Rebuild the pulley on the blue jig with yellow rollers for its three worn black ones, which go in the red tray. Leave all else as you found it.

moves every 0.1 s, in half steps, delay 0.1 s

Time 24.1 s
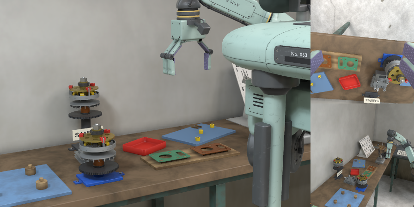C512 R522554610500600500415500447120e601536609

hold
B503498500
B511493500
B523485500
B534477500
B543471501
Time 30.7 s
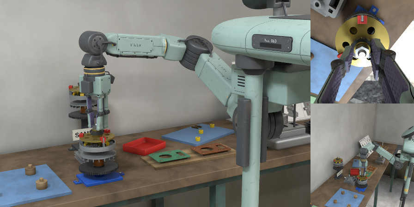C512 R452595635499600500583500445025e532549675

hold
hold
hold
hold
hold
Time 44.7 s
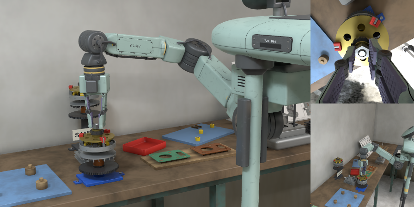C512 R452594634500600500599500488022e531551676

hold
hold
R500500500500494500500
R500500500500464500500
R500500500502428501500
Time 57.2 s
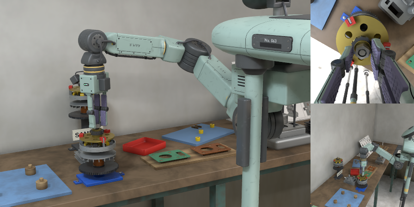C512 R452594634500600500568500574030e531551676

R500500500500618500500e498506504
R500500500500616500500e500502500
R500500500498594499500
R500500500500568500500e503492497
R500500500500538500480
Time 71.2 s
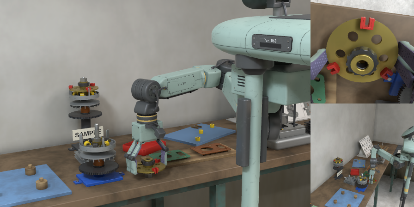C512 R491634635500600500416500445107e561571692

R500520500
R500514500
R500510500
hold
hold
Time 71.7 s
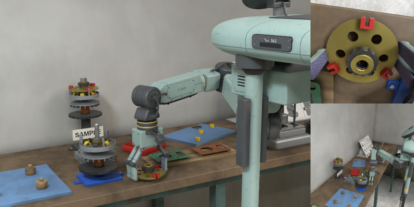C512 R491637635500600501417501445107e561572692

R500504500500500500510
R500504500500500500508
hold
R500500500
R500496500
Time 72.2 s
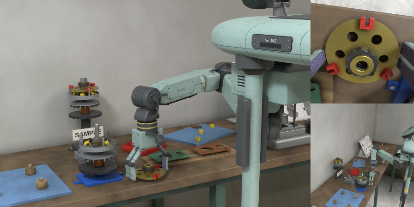C512 R491638635500600500417501445115e561573692

R500484500
R500464500
R499434502
R497408501
R493384501500496500500
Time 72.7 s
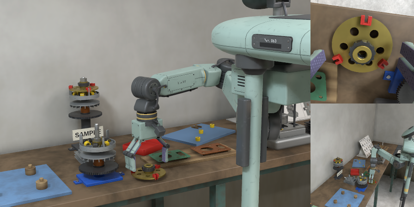C512 R491625636500600500416500445115e562567691

R488372501500494500500
R479372502500490500500
R469372502500484500460
R450380504501476498460
R430392506501468498460
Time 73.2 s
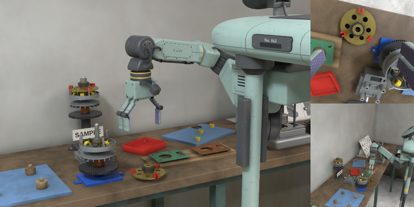C512 R484593636500600501423500436112e556555686

R405424508501464498460
R386458511500466500460
R374496512500472500460
R373522512502480501460
R389554510502488501460
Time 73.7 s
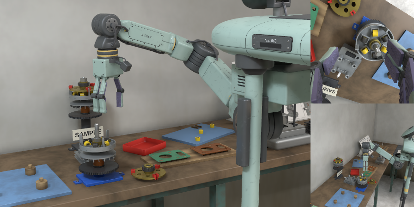C512 R456584639501600500443500418070e532553677

R415572509501494503460
R449570506501498503460
R477552503501500503465
R494528499
hold
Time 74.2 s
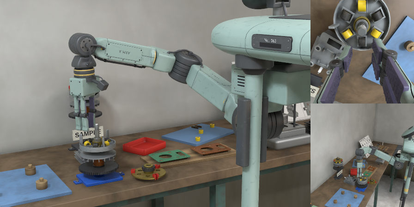C512 R444598639500600500445500417025e524560676

hold
hold
hold
R500512500
R500522500
R499532502
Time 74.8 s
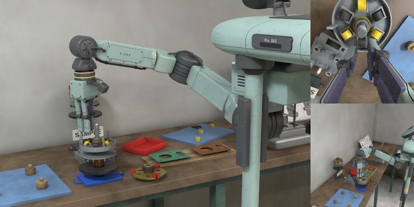C512 R445600639500600500445500417017e524561676

R499534502
R500528500
R500520500
R500510500
hold
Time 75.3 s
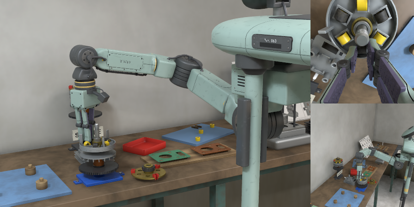C512 R444606640500600500445500417017e524564678

hold
R500500500500500500491
hold
hold
hold
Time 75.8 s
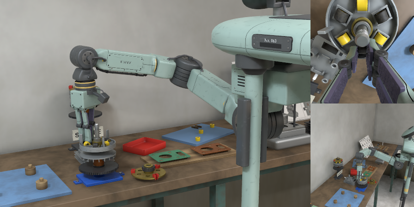C512 R444606640500600500445500417014e524564678

hold
hold
hold
hold
R500484500
R500468500
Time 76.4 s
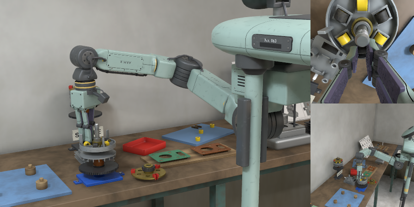C512 R445605640500600500445500417013e524564678

R500454500
R500446500
R502428505500504500500
R509412515500510500500
R521416536500522500500
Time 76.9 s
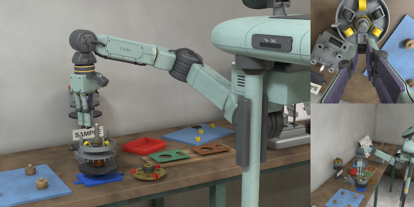C512 R445589641500600500442500418013e524556675

R535438559501532498500
R547476586501542498500
R558516602500548500500
R560548607500548500500
R558564602500546500500
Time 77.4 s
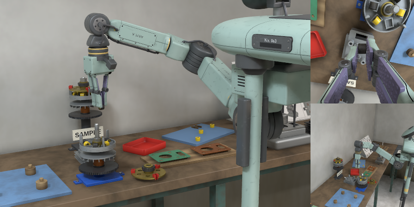C512 R457585662500600500417500444013e540554682

R556574597501544498500e578530536
R553576593501542498500e572528530
R553580593500542500500
R550578590500540500500
R552580591500536500500
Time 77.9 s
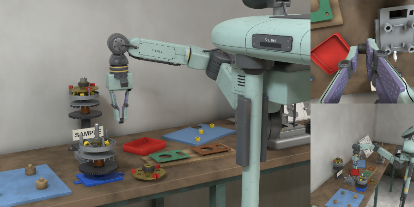C512 R471605686500600500402500479013e559563690

R552578591500530500500
R551576588502522501500
R544566578502512501500
R533552558
R521532536
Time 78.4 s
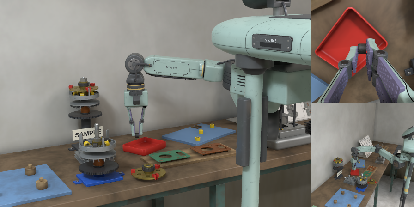C512 R482623707500600500400500495013e571573693

R508514517
R503504508
hold
hold
R504508500
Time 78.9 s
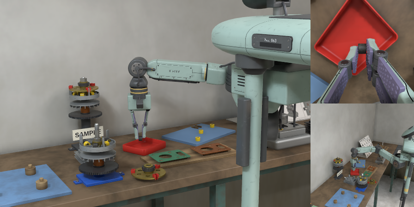C512 R483625709500600500400500495013e572574693

R510516502
R507528503
R502532501
R499530497
R500518500
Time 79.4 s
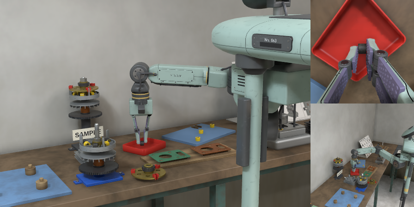C512 R484631709500600500400500495013e573577694

hold
R500502500
hold
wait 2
Re497476497
Re500450491
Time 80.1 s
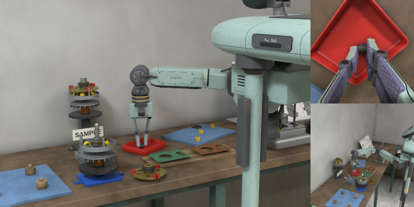C512 R484633709500600500400500495013e573576693

Re498432486
Re494432484
Re490436483
Re491452485
hold
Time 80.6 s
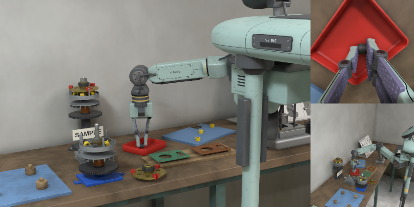C512 R485633709500600500400500495013e572560690

hold
hold
R502500501500500500510
R500500500500500500509
R500500500
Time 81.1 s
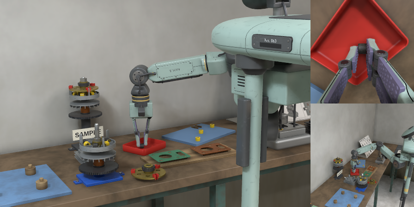C512 R485632709500600500400500495018e572559689

hold
R500492500
R500478500e503510503
R505460502498508499500e507510503
R518446504491528500500e518500499
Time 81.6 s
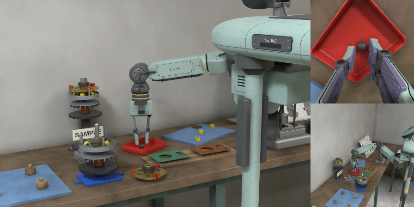C512 R485628710500600500400500497022e573561690

R536438507484554502538e535494496
R559440511475582507500
R574452515471600511500
R580464518469608517500
R580470518472610523500e631510466
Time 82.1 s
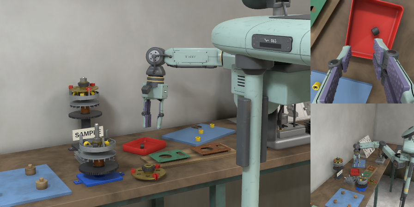C512 R499615713486598484422499563046e591559687

R582474518477612527500e646520451
R583478521484610530500e651516431
R582480523492612534500e646498407
R582482523498610534500e632482390
R582488523503602532500e612490390
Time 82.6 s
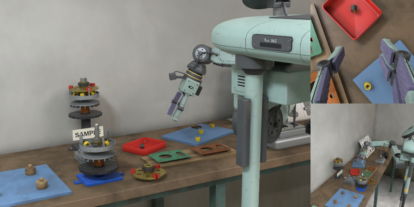C512 R520609718451587505509499600060e627560668

R582496523505588528500e590490395
R575508518506564520500e566510420
R561518516504540511500e547526448
R537526510502520505500
R517524505
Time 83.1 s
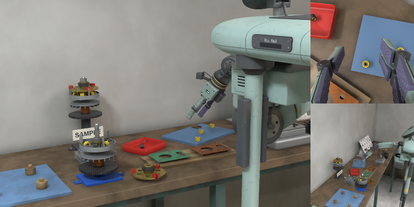C512 R536612722448578535556500583060e643563650

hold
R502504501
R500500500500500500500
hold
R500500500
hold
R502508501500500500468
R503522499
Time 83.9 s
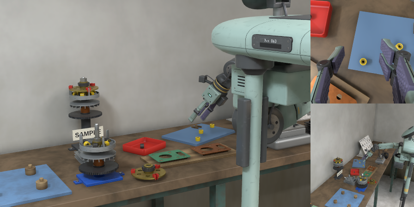C512 R537614723448578536557500582060e644563650

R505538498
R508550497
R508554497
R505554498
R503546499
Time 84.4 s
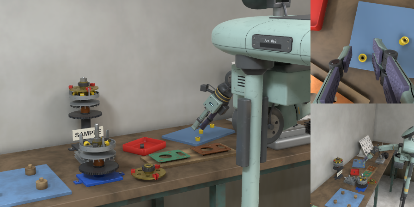C512 R539625722448578536557500582028e645568650

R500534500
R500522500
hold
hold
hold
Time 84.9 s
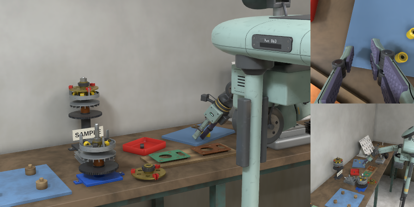C512 R539631722448578536557500582028e645570651

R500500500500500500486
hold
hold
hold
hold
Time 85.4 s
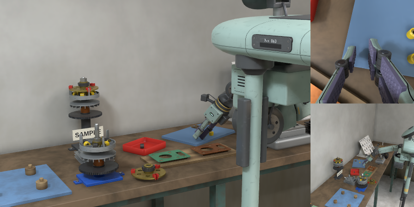C512 R539631722448578536557500582014e645570651

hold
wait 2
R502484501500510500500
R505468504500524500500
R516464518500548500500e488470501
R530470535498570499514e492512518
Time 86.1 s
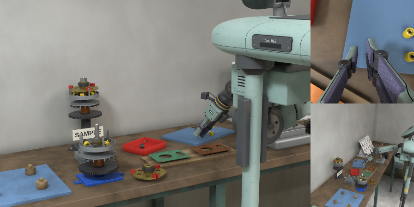C512 R540627723452578541566500575014e644565650

R546484555500572500500e491524526
R557494569500562500500
R555502564500538500500
R541504546500518500500
R522504525
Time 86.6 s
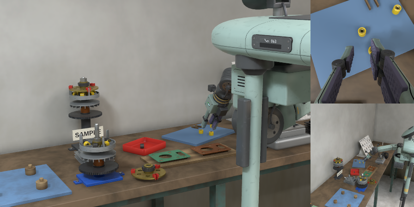C512 R551624737477578558593501536028e642568654

hold
hold
hold
R500500500
R500502500
R499508502
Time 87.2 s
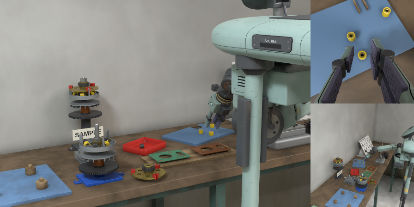C512 R553625739478578559594500535028e642569654

R498518504
R498524504
R499526502
R500522500
R500514500
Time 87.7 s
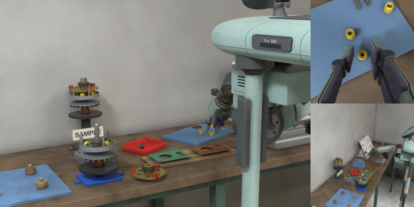C512 R553630740478578559594501535028e642572655

R500506500
hold
hold
R500500500500500500486
hold
hold
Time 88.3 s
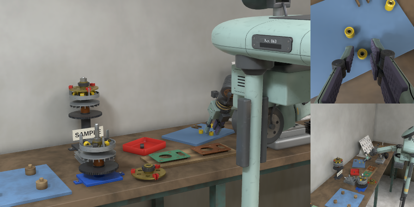C512 R553631739478578559594501535026e642572656

hold
hold
hold
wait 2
R505488502
R512480507
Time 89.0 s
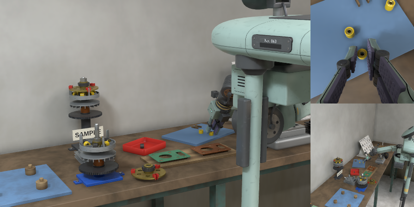C512 R553630740478578559594501535017e642572655

R525488518
R534504526
R528518521
R513518510498500499500
R502512505485500494500
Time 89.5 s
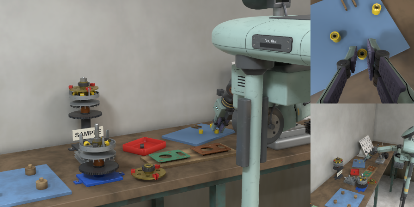C512 R559631744478578558594501535017e644573654

R499504508468500488500
R495504515452500481500
R494504519440500478500
R492504518432500475500
R492506518431500474500
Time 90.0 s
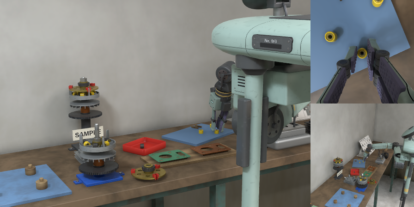C512 R558630747492598521594500535016e626565671

R489512519434500475500
R491514520438500477500
R492518518445500480500
R490520518459500484500
R493520510475500491500
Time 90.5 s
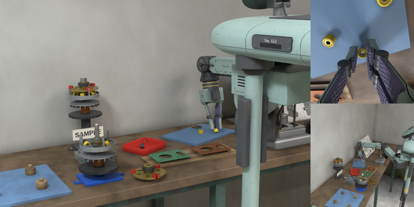C512 R556631752511595470594500535015e591572690

R494518504491500496511
hold
R497516501502500501500
R500508500
hold
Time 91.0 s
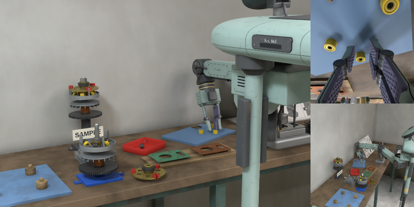C512 R556632752513593466594500535026e587574692

R500498500
R500486500
R500478500502490501500
R500478500505474502500
R499486497510448507500
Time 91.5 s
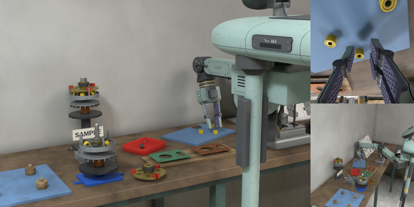C512 R556629752514594469591500542027e588571691

R501494494515426511500
R501496492516412514500
R501496492514406517500
R502496495511404520500
R505498493507402523500
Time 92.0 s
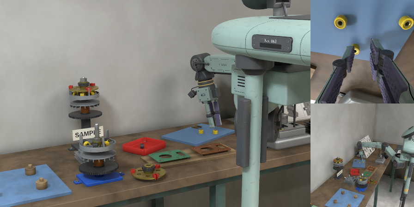C512 R556627751516598493536500593027e603566685

R505498493503406523500
R504500495499412522500
R503500497499428517500
R503500499499450513500
R502500501498474505500
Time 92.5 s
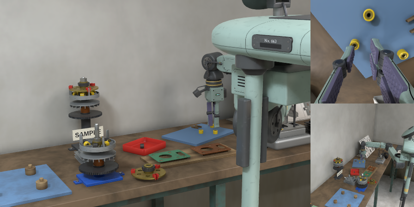C512 R557627749501600501469500595027e615570680

R500500500499490502500
hold
hold
R500484500497504501500
R500468500498514504500
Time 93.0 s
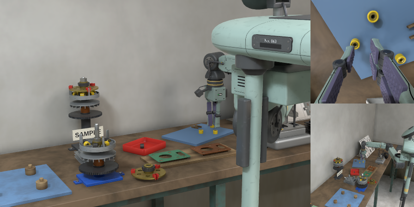C512 R557626749500600500466500594027e615570680

R499458497498542510500
R498462495498574519500
R496474494500594524500
R496488494504604526500
R496498494508612527500
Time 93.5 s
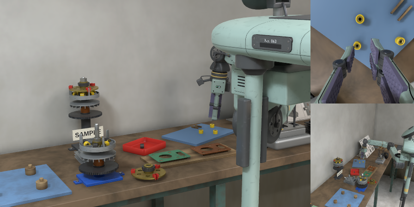C512 R556619748485599505528499596027e621567675

R498504495513612525500
R498508495519608521500
R498508495521606518500
R498510495522602514500e506454472
R500512496523600508500e496488498
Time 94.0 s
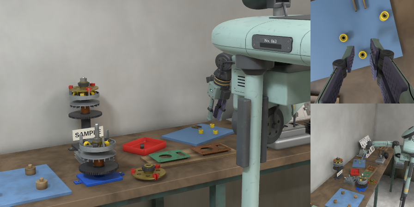C512 R556620747488592537594500533027e630559664

R500512496524598504500e487534529
R501512494527604499500e464538552
R502512495527602494500
R501512492522594490500
R501510492517576490500
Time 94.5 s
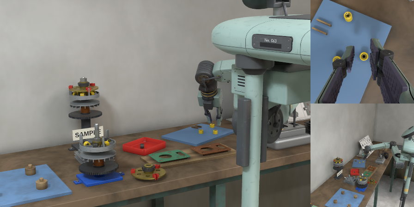C512 R556623745529581550587500450027e619562675

R501508494510550493500
R502504496504528495500
hold
hold
R500500500500500500500
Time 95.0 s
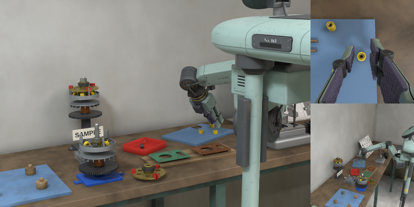C512 R556624744543578546572500431027e611562680

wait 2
R497508501
R497518501
R497526501
R499528502
R500524500
R500516500
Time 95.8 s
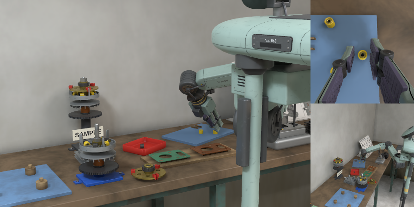C512 R556630745543578545572500431027e610564681

hold
hold
R500500500500500500488
hold
hold
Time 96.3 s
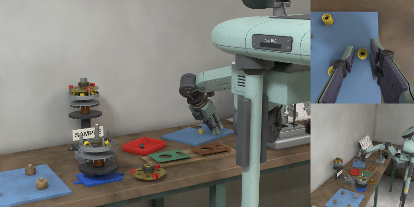C512 R556631745543578546572500431024e610565681

hold
hold
hold
R497488497500496500500
R490480493500486500500
R475482482500464500500
